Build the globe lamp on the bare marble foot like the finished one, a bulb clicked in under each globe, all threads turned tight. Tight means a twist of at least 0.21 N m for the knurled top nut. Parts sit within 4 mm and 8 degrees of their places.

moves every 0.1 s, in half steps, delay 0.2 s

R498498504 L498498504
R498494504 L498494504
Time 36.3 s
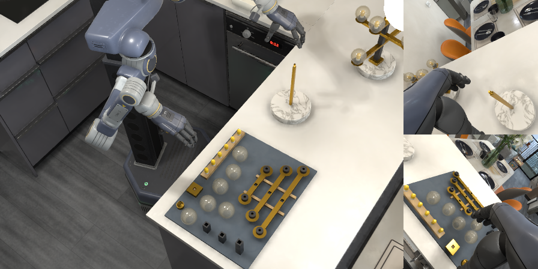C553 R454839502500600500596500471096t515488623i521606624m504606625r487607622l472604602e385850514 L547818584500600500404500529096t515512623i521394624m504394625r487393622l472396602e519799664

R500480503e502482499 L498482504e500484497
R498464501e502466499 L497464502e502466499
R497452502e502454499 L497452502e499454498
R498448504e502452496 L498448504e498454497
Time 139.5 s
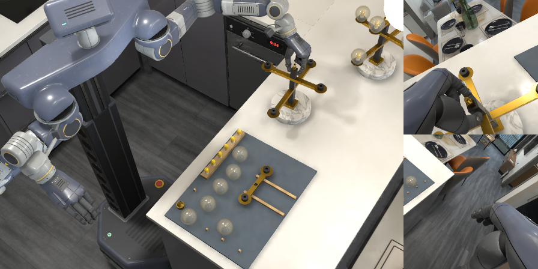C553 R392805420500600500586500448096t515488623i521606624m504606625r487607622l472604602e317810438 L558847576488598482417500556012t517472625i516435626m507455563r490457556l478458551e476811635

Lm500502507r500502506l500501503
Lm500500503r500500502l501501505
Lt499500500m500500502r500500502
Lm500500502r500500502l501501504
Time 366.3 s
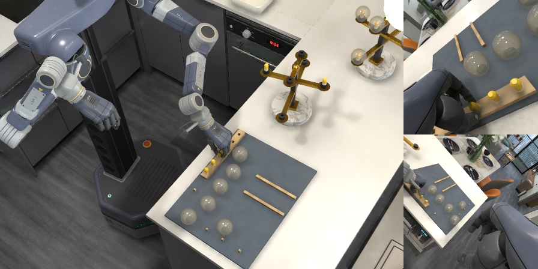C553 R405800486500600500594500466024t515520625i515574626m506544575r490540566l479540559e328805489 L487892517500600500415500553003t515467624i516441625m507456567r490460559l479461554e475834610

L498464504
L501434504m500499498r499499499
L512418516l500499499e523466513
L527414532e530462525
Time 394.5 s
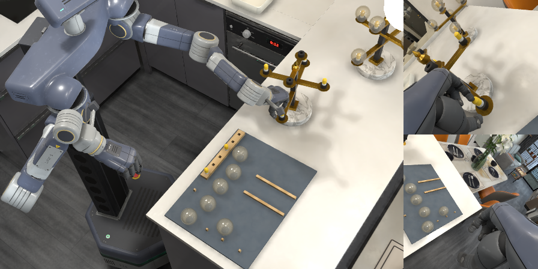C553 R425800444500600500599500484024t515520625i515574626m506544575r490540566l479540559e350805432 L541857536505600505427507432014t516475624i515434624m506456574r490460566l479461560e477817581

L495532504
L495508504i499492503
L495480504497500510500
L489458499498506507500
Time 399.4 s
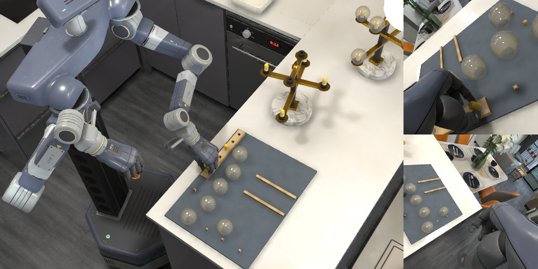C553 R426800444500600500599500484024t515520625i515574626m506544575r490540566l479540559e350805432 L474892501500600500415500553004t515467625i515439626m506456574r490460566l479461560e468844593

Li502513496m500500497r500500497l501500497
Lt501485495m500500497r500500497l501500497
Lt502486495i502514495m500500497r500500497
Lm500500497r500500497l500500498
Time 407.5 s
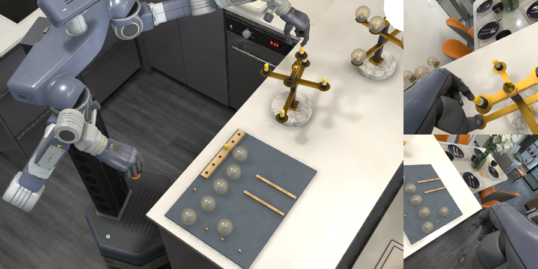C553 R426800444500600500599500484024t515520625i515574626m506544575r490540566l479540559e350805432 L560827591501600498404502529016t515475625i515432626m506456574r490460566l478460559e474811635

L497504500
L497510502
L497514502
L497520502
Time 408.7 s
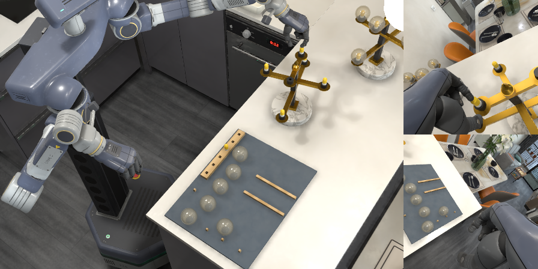C553 R425800443500600500599500484024t515520625i515574626m506544575r490540566l479540559e350805432 L560828590505600496405506530015t515475625i515433624m506456574r490460566l478460559e473814635

Li500497502
hold
L499540506
L501514504
L500484503i500497502
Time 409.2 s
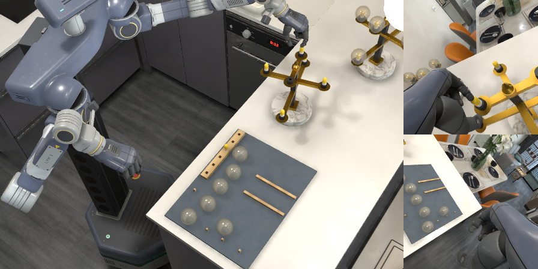C553 R425800444500600500599500484024t515520625i515574626m506544575r490540566l479540559e350805432 L560828590506600496405507529015t515475625i515433625m506456574r490460566l478460559e473814636

L491460492502506506500
L472446476501512502500i500501500
L446470456501520502500i500502499e498496501
L429504441503528500500i500502499e493516508
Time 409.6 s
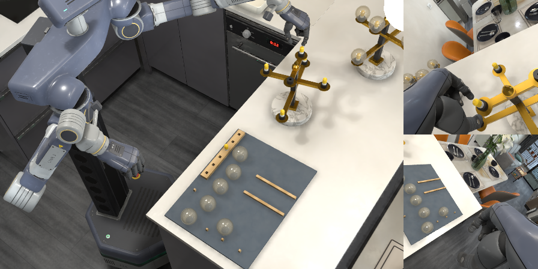C553 R427800444499600500599501484024t515520625i515574626m506544575r490540566l479540559e350805432 L559823589502600497405502532017t515475625i515429627m506456574r490460566l478460559e474811634

L426534433501532502500i500501499
L432550434500530500500
L437558438500530500500
L436562440501530502500
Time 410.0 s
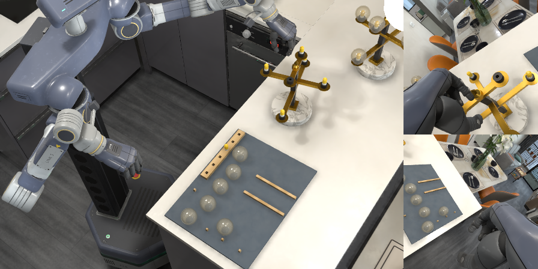C553 R425800444500600500599500484024t515520625i515574626m506544575r490540566l479540559e349805432 L544825576501600499414502551016t515475625i515432626m506456574r490460566l478460559e473813636

L436562440501528502500
L435562439500528500500e487544493
L435564439498528501500e485542491
L436564443498528501500e486542488
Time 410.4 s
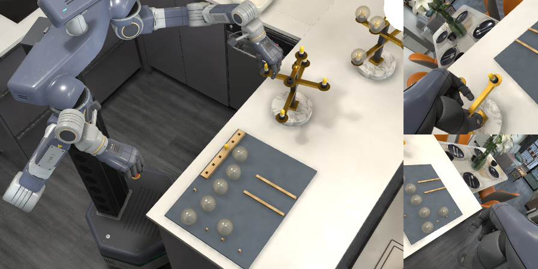C553 R426800444500600500599500484024t515520625i515574626m506544575r490540566l479540559e350805432 L531839562501600499427501568016t515475625i515432626m506456574r490460566l478460559e471825635

L438564442500528500500
L436562440500528500500
L436562440500528500500
L436562440500528500500
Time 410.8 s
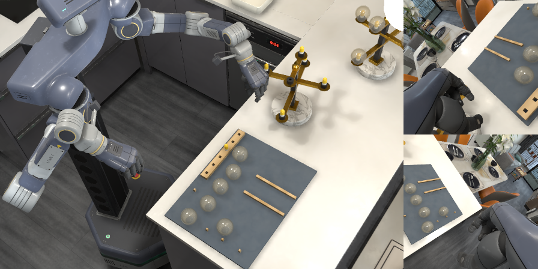C553 R426800444500600500599500484024t515520625i515574626m506544575r490540566l479540559e350805432 L515855548501600499445501584016t515475625i515432626m506456574r490460566l478460559e467837631

L436564440500528500500
L436564440500528500500e492526473
L438560442500526500500e495520474
L443558448500524500500
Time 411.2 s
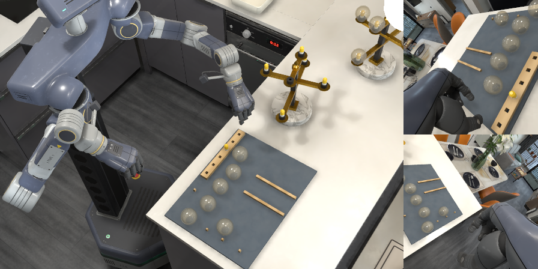C553 R426800444500600500599500484024t515520625i515574626m506544575r490540566l479540559e350805432 L503867536500600499462501592016t515475625i515432626m506456574r490460566l478460559e464843627

L460554465500518500500
L479544483500510500500
L491526495
hold
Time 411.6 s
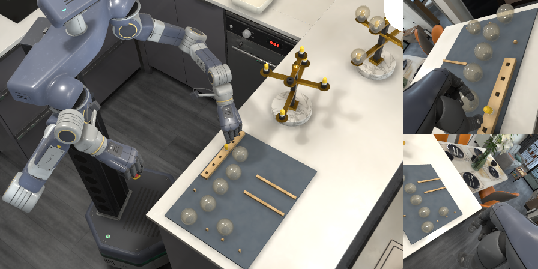C553 R426800443500600500599500484024t515520625i515574626m506544575r490540566l479540559e350805432 L493880526500600500477500597016t515475625i515432626m506456574r490460566l478460559e462848622

hold
hold
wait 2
L500516503
L501532504
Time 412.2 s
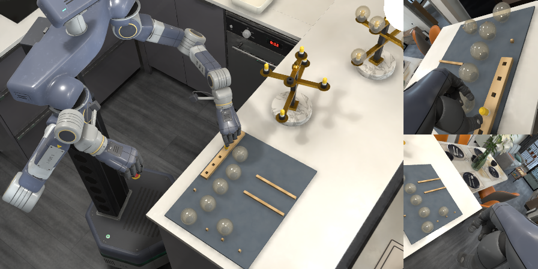C553 R426800444500600500599500484024t515520625i515574626m506544575r490540566l479540559e350805432 L492881525500600500477500597016t515475625i515432626m506456574r490460566l478460559e461849621

L501538504
L502536503
L500530503
L498520501
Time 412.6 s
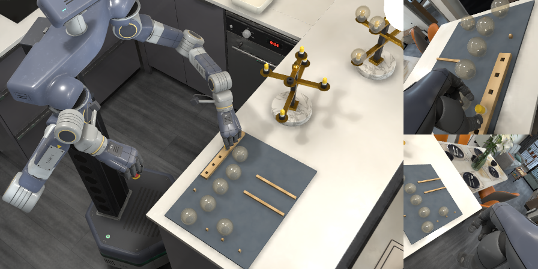C553 R426800444500600500599500484024t515520625i515574626m506544575r490540566l479540559e350805432 L493887526500600500477500597016t515475625i515432626m506456574r490460566l478460559e459851621

L497510502
hold
hold
Lt500495500i500505500
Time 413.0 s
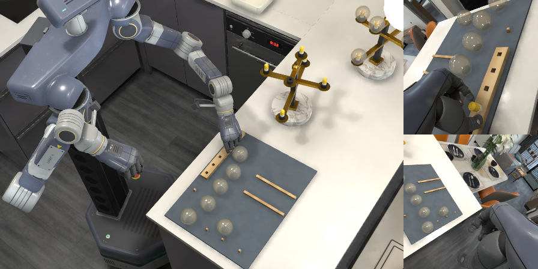C553 R426800444500600500599500484024t515520625i515574626m506544575r490540566l479540559e350805432 L493892526500600500477500597016t515475625i515432626m506456574r490460566l478460559e457853621

Lt500494500i500506500
Lt500494500i500506500
Lt500495500i501506500
Lt500495500i501506500
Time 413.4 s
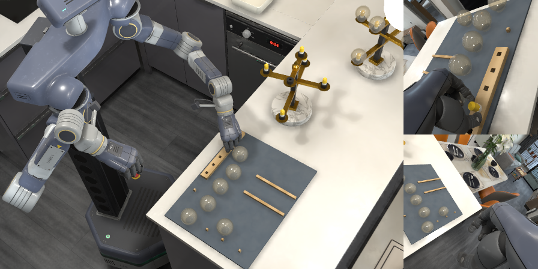C553 R426800444500600500599500484024t515520625i515574626m506544575r490540566l479540559e350805432 L493892526500600500477500597009t515470625i515436626m506456574r490460566l478460559e457853621

Lt500495500i501506500
Lt500495498i500506498
Lt501490496i502510496m500500497r500500497l501500498
Lt501485494i502514494
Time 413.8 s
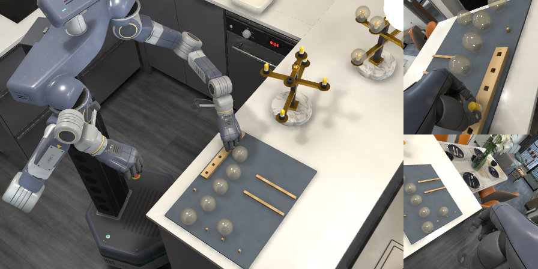C553 R426800444500600500599500484024t515520625i515574626m506544575r490540566l479540559e350805432 L493892526500600500477500597004t515467625i516440627m506456574r490460566l478460559e457853621

Lm500500497r500500497l501500497
Lt501485495i502514495m500500497r500500497
Lm500500497l501500498
Lm500500497r500500497l500500498
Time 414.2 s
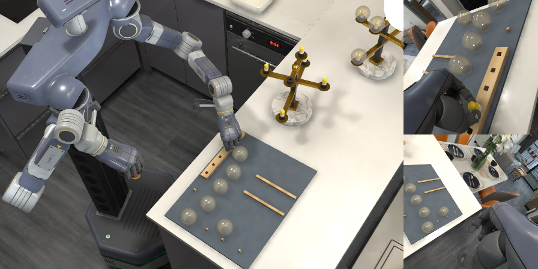C553 R426800444500600500599500484024t515520625i515574626m506544575r490540566l479540559e350805432 L493892526500600500477500597002t515466624i516441625m506456571r490460563l479460557e457853621

hold
Lm500500497r500499497l500500498
L500494503
L500468503m500500497r500499498l500499498e517482502
L500440503
